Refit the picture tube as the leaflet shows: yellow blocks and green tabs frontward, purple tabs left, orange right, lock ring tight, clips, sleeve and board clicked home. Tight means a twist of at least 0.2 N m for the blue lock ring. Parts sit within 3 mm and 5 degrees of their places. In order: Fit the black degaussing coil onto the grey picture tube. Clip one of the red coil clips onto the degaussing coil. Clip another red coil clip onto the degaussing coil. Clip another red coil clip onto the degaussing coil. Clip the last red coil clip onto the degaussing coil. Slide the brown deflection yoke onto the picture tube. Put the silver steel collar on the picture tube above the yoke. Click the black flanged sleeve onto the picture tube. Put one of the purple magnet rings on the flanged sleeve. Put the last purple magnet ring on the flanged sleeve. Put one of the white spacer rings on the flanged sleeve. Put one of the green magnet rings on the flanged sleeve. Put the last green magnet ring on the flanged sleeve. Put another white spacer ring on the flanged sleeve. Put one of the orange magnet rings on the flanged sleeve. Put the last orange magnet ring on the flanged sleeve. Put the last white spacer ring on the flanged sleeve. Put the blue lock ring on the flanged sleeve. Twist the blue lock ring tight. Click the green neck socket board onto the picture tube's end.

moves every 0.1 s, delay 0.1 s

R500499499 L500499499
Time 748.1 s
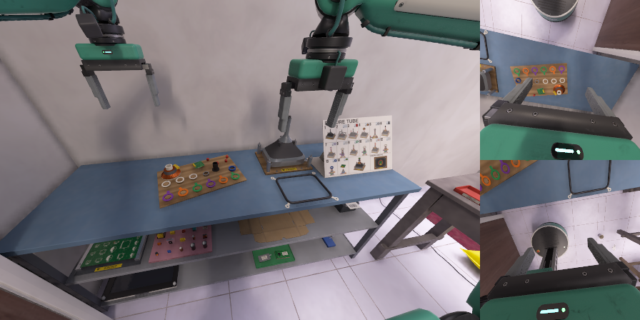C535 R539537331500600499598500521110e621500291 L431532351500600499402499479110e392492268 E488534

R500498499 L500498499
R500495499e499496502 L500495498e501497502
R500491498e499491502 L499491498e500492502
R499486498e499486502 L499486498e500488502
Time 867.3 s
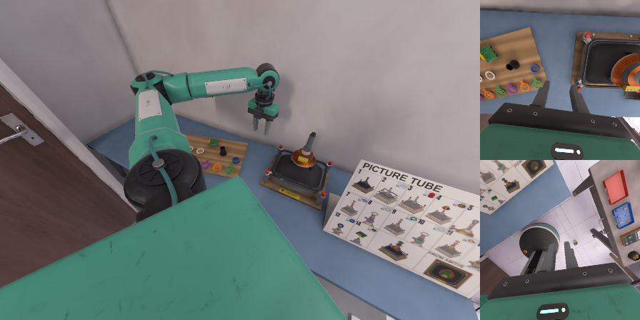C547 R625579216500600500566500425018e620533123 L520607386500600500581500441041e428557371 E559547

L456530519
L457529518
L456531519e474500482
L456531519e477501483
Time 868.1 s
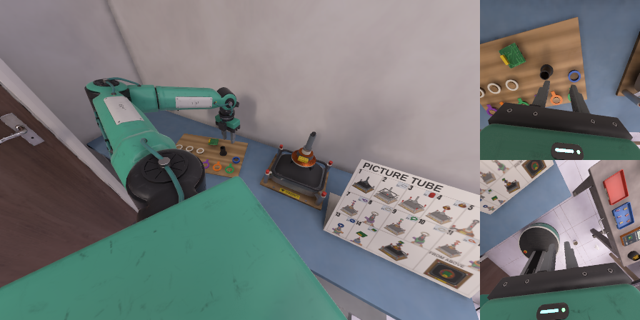C547 R625579216500600500566500425018e620532123 L484633402500600500581500441041e406555356 E559547

L484521507
L494516502
L499508500
hold
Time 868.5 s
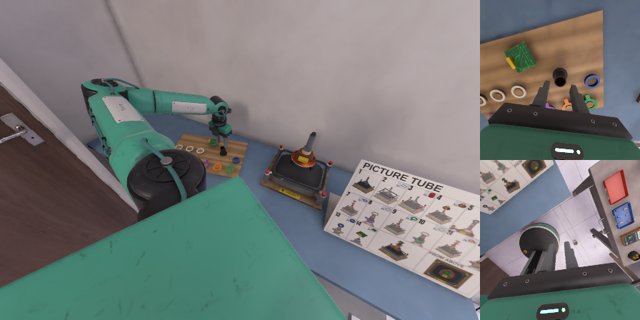C547 R625579216500600500566500425018e620532123 L476643406500600500581500441041e406555356 E559547

hold
hold
hold
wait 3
L501504499
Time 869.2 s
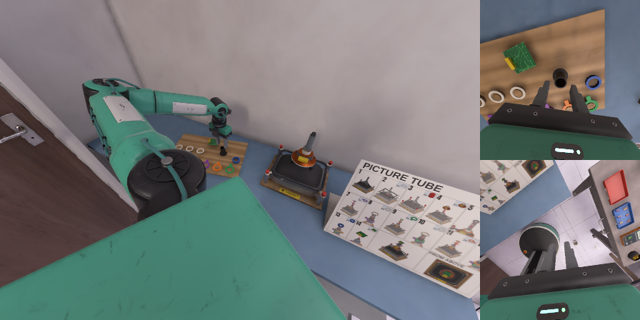C547 R625579216500600500566500425018e620532123 L476643406500600500581500441041e406555356 E559547

L501510499
L501516499
L500520500
L500521500
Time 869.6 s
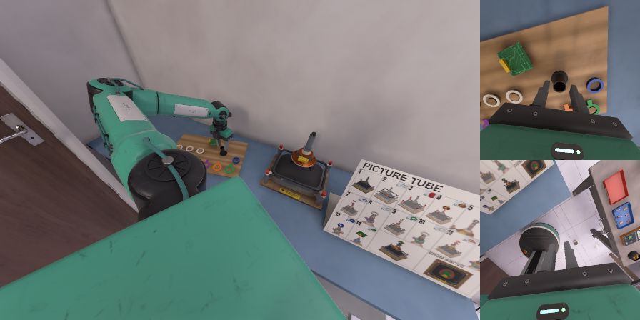C547 R625579216500600500566500425018e620532123 L477650406500600500581500441041e408555358 E559547

L500519499
L500514498
L500507499
L499502499
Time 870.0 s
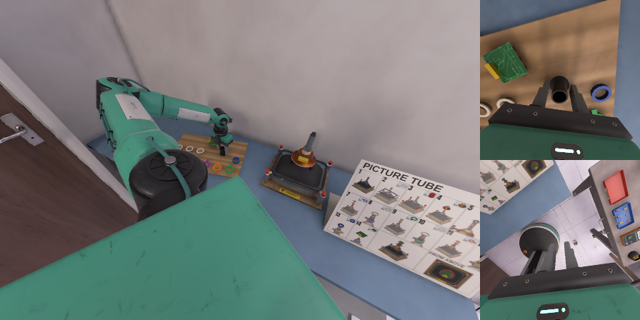C547 R625579216500600500566500425018e620532123 L477656406500600500581500441041e410555360 E559547

L499500499
hold
L500498499500500500460
hold
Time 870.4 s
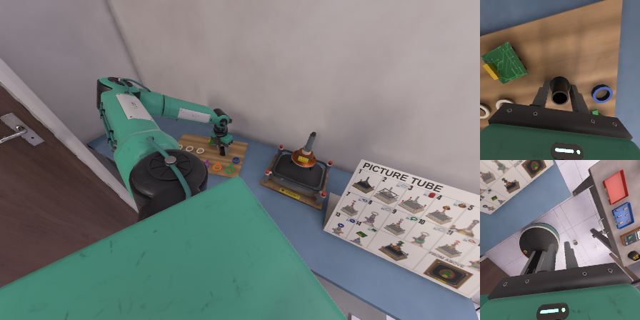C547 R625579216500600500566500425018e620532123 L477657406500600500581500441039e411555360 E559547

L500499499
hold
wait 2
L500492499
L502484498
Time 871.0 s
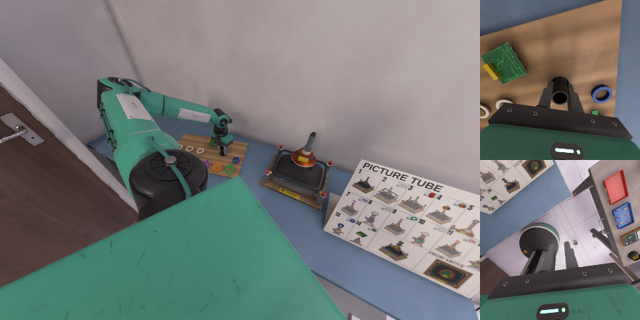C547 R625579216500600500566500425018e620532123 L477657406500600500581500441027e411555360 E559547

L511474494
L521468488e498504500
L533464483
L540465481
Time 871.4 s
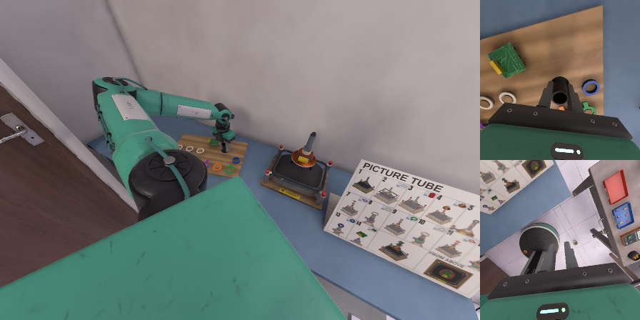C547 R625579216500600500566500425018e620532123 L481648404500600500581500441027e409555359 E559547

L542466479500500500500
L543466479
L542466479
L542465479
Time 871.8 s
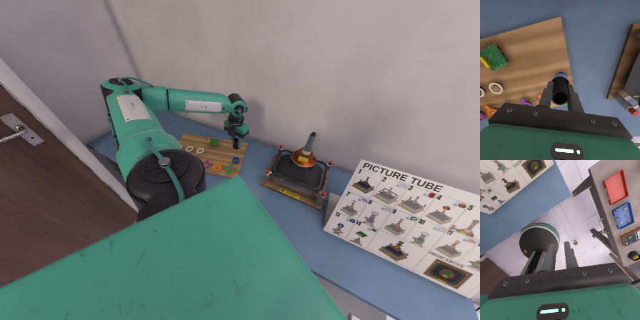C547 R625579216500600500566500425018e620532123 L501632395500600501581500441027e417557364 E559547

L542465479
L543465479
L542466479
L542466479
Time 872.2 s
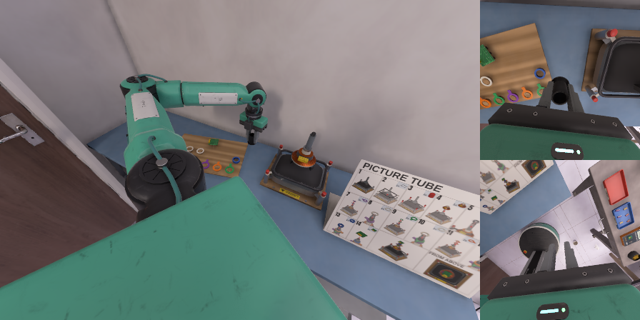C547 R625579216500600500566500425018e620532123 L519617387500600501581500441027e429557372 E559547

L542466479
Re501501501 L543465479500500501500e545492516
L542466479
L542466479
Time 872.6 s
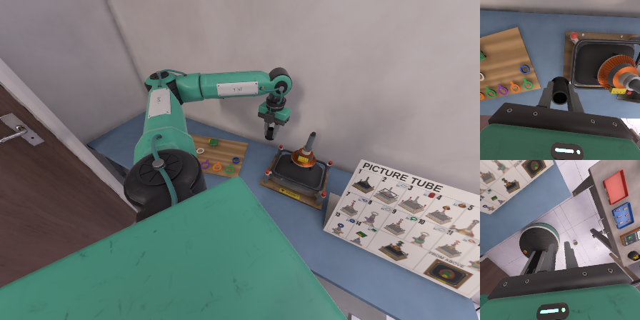C547 R625579216500600500566500425018e620533123 L537604379499600501581501441027e447555378 E559547

L542466479
L541466480
L540467480
L538470481
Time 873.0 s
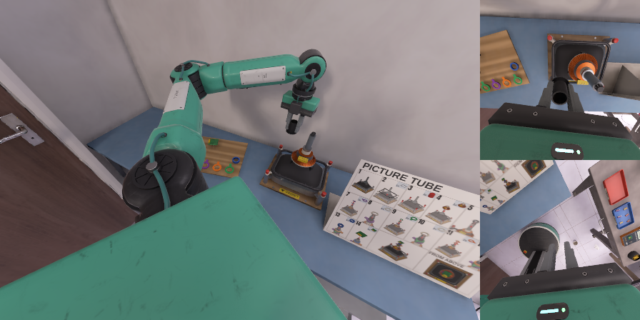C547 R624579216500600500566500425018e620533123 L555590371499600500581501441027e466550381 E559547

L532480484
L523493488
L513505493e515497499
L505511497
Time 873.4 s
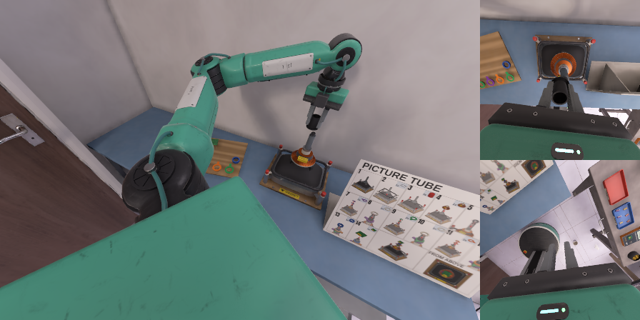C547 R624579216500600500566500425018e619533123 L566583365499600501581501441027e477548381 E559547

L500508499
hold
L499500499
L499499499501500500500
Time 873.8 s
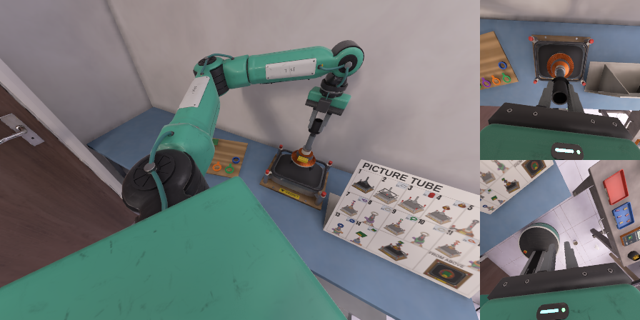C547 R624579216500600500566500425018e620533123 L568587365499600500581501441027e478548381 E559547

hold
hold
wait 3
L498500500
hold
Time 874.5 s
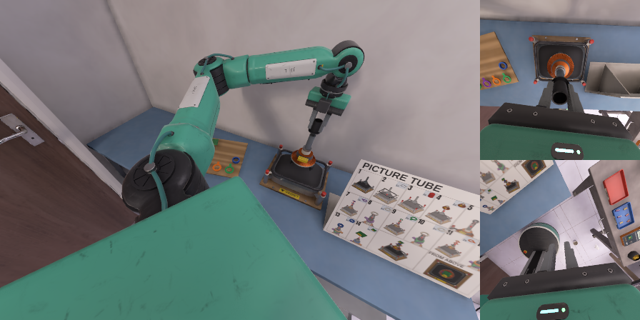C547 R624579216500600500566500425018e620533123 L568587365499600501581501441027e478548381 E559547

hold
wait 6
L500503499
L500506499499500499500
L500509499
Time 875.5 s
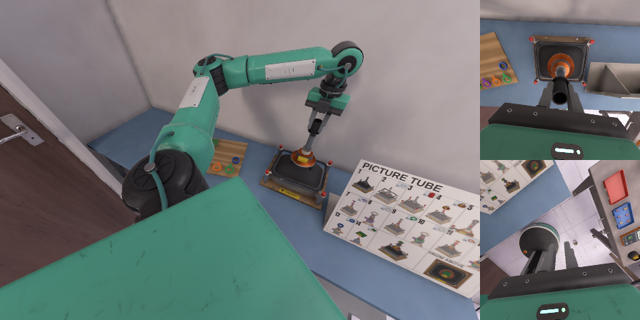C547 R624579216500600500566500425018e620533123 L568587365499600501581501441027e478548381 E559547

L499509499
L499508499
L499506499
hold
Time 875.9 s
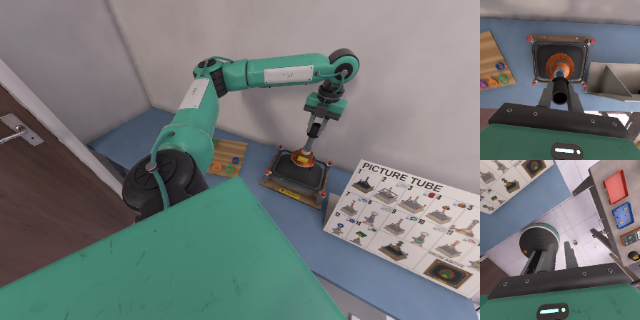C547 R624579216500600500566500425018e620533123 L568591365500600500581500441027e477550381 E559547

hold
hold
L499502500
L500501500
hold
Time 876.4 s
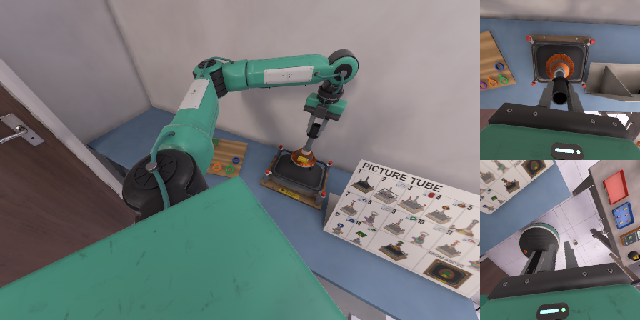C547 R625579216500600500566500425018e620533123 L568591365500600500581500441027e477550382 E559547

hold
hold
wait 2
L499500499
hold
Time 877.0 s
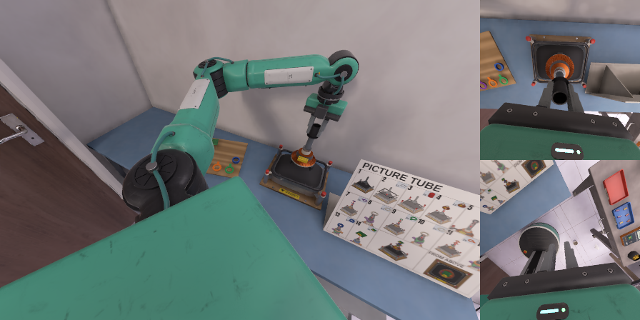C547 R624579216500600500566500425018e620533123 L568592365500600500581500441027e477550381 E559547

hold
hold
L499504500
L499510500
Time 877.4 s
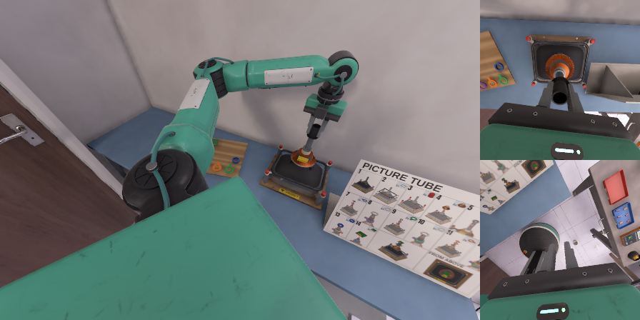C547 R624579216500600500566500425018e620533123 L568593365500600500581500441027e477550381 E559547

L499516500
L499520500
L499522500
L499522500
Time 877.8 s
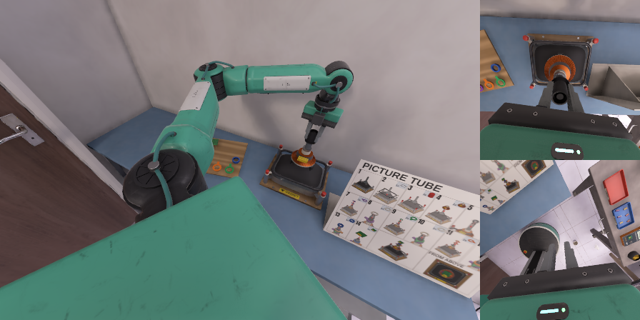C547 R624579216500600500566500425018e620533123 L568599365500600500581500441027e477552382 E559547

L499518500
L499514500
L499511500
L499510500
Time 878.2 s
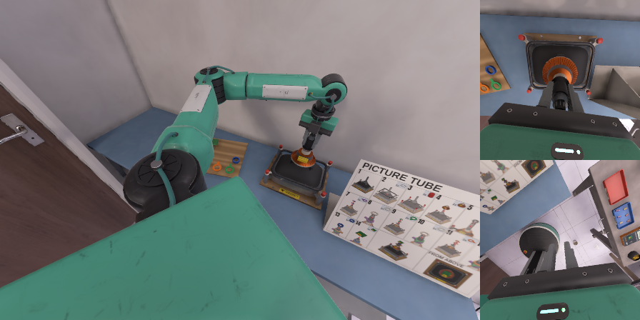C547 R624579216500600500566500425018e620533123 L568607365500600500581500441027e476555382 E559547

L499512500
L499515500
hold
hold
